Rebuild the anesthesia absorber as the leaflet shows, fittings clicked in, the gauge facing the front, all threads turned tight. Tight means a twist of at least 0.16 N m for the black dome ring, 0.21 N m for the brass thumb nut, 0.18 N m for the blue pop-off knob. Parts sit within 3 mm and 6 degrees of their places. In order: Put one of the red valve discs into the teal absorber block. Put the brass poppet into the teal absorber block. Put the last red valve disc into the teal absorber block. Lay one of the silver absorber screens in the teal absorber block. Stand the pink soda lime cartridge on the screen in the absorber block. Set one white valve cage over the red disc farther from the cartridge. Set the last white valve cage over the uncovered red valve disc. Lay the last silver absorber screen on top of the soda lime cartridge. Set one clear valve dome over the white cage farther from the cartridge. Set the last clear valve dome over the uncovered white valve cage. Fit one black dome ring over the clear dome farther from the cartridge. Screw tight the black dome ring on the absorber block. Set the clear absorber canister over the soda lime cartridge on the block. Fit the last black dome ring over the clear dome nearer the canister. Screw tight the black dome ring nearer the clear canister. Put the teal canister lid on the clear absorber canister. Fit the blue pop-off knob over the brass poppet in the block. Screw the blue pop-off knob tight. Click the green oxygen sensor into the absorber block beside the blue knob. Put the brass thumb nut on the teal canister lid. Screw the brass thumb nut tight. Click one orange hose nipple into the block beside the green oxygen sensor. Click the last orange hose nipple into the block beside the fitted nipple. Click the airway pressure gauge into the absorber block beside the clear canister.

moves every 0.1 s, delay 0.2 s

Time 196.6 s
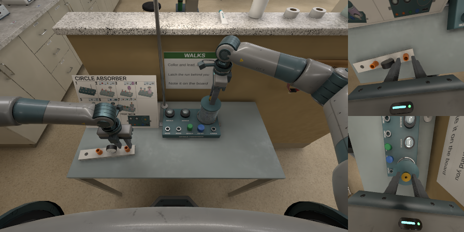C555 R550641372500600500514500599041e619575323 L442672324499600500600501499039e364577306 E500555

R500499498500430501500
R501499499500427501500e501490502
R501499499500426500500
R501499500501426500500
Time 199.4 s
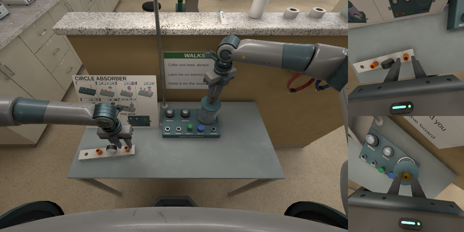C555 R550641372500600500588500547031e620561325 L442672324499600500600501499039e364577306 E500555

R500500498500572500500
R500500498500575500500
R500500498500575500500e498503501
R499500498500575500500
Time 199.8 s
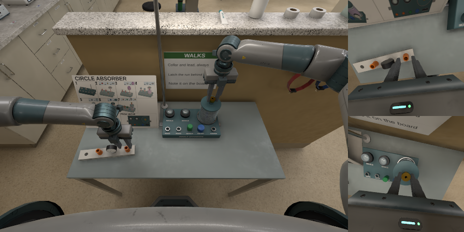C555 R550641372500600500600500493031e620562325 L442672324499600500600501499039e364577306 E500555

R499500498500576500500
R499500498500576500500
R499500498500576501500
R499500498500575501500
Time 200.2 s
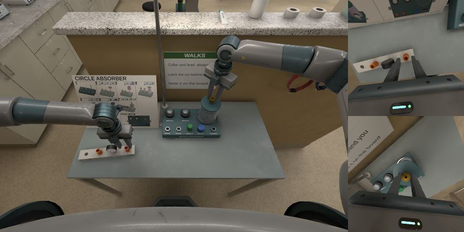C555 R550641372500600501562500421031e620563325 L442672324499600500600501499039e364577306 E500555

R499500498500575501500
R499500499500575501500
R499500499500576501500e497506501
R499500499500576501500
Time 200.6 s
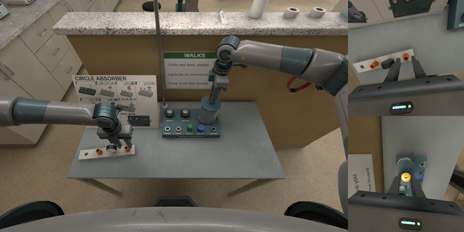C555 R550641372501600500483501401031e620565324 L442672324499600500600501499039e364577306 E500555

R499500499500576501500
R499500499500575500500
R499500499500575500500
R499500499500575500500
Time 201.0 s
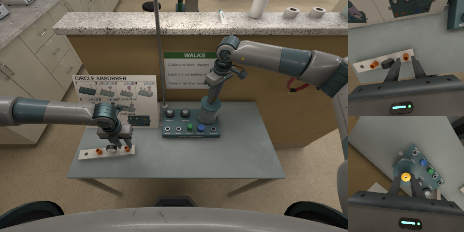C555 R550641372500600500415500447031e620567324 L442672324499600500600501499039e364577306 E500555

R500500499500576501500
R500500499500576501500e499507499
R500500499500576500500
R500500499500576500500
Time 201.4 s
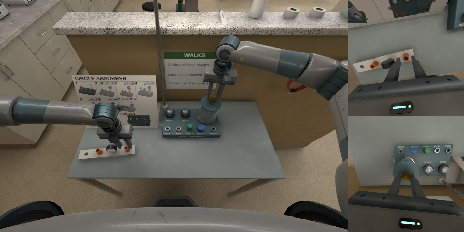C555 R550641372500600500404501528031e620570324 L442672324499600500600501499039e364577306 E500555

R500500499500576500500
R500500499500575500500
R500500499500571500500
R500500499500552500500
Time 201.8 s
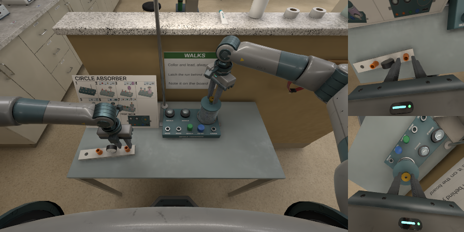C555 R550641372500600500457500590031e620572323 L442672324499600500600501499039e364577306 E500555

R500500499500530500500
hold
hold
hold
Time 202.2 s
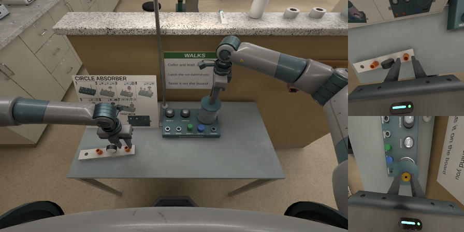C555 R550641372500600500519500598031e619575323 L442672324499600500600501499039e364577306 E500555

hold
R500500498500499500510
R500500498500495500500
R500499499500476500500
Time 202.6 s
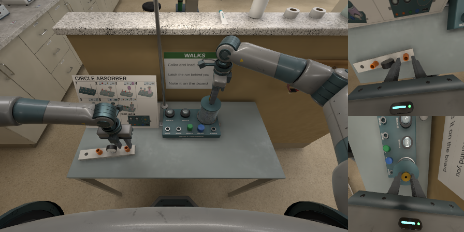C555 R550641372500600500522500597031e619575323 L442672324499600500600501499039e364577306 E500555

R500498499500454500500
R500498499500436500500
R500499499500428500500e500489503
R500499499500426500500
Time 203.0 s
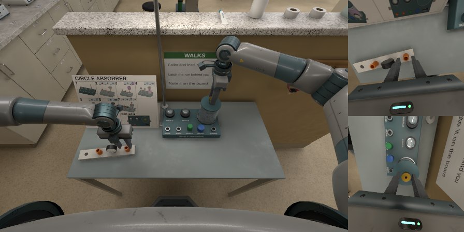C555 R550641372500600499502501600041e619575323 L442672324499600500600501499039e364577306 E500555

R501499499500425500500
R501499499500425501500
R501499499500424501500
R501499499500424501500
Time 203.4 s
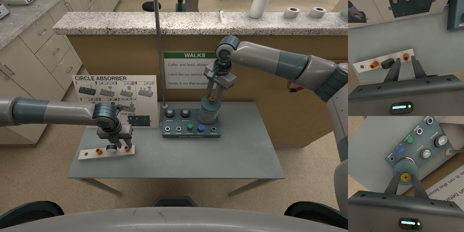C555 R550641372501600499429501570041e619571324 L442672324499600500600501499039e364577306 E500555

R500499499501425500500
R500499499501425500500e498491503
R500499499501425500500
R501499499500424500500
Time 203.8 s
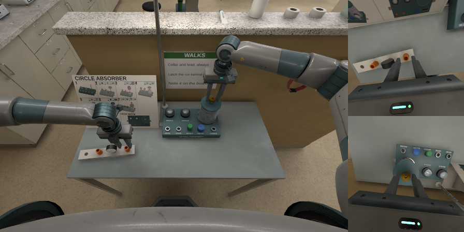C555 R550641372500600500400500494041e620569324 L442672324499600500600501499039e364577306 E500555

R500499499500424500500
R500499499500425500500
R500499499500425500500
R500499499500425500500
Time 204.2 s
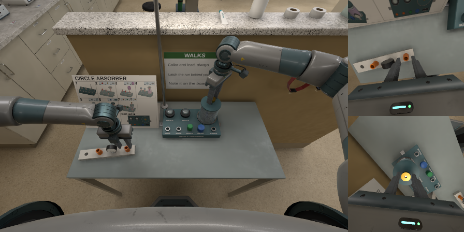C555 R550641372500600500438500421041e620567324 L442672324499600500600501499039e364577306 E500555

R500499499500424500500
R501499498500424500500e499492502
R501499498500424500500
R501499499500425500500
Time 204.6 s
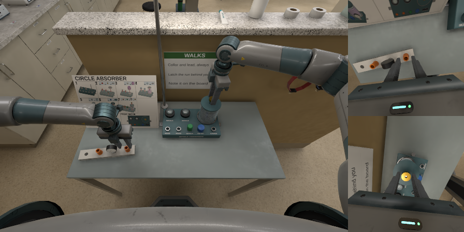C555 R550641372500600500517500401041e620565325 L442672324499600500600501499039e364577306 E500555

R500499499500425500500
R500499499500425500500
R500499499500424500500
R500499499500424500500
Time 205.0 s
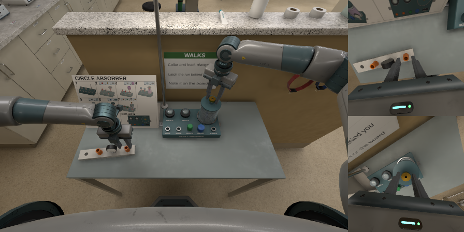C555 R550641372500600500585500447041e620563325 L442672324499600500600501499039e364577306 E500555

R500499499500428500485e498493502
R500499499500449500500
R500499499500476500500
R500499498500512500500
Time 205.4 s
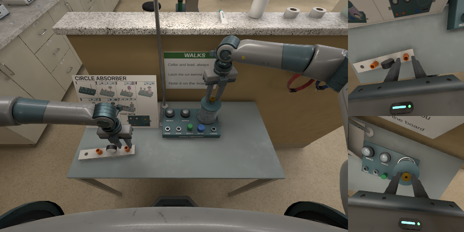C555 R550641372500600500596501527035e620561325 L442672324499600500600501499039e364577306 E500555

R500499499500542500500
R500499499500563500494
R500499499500572500500
R500499499500574500500
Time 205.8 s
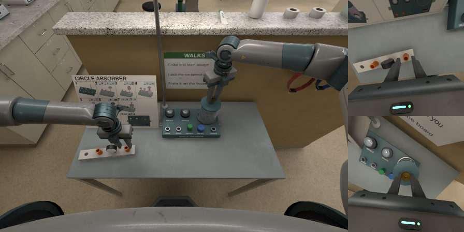C555 R550641372500600500595500532031e620561325 L442672324499600500600501499039e364577306 E500555

R500499499500575500500
R500499499500575500500
R500499499500576500500e498503501
R500499499500576500500
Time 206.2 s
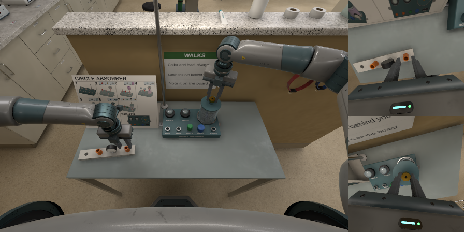C555 R550642372500600500589500454031e620563325 L442672324499600500600501499039e364577306 E500555

R500499499500576500500
R500499499500575500500
R500499499500575500500
R500499499500575500500
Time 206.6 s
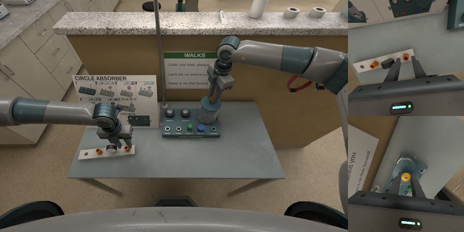C555 R550641372500600500524500403031e620564325 L442672324499600500600501499039e364577306 E500555

R499499499500576500500
R499499499500576500500
R499499499500576500500
R500499499500576501500e498506500
